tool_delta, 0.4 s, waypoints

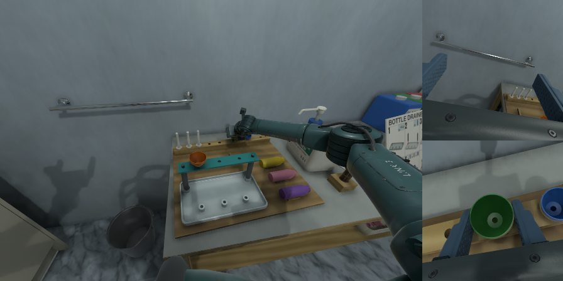R 117 434 645, -12 70 71, 99 0 17, 48. L -368 -12 135, -10 17 98, 99 -7 11, 110. Base. Head -12 36. Camera 513, 0 59 81, 100 0 0

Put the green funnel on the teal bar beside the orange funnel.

R475439367508501492496 L500500500 B500500500
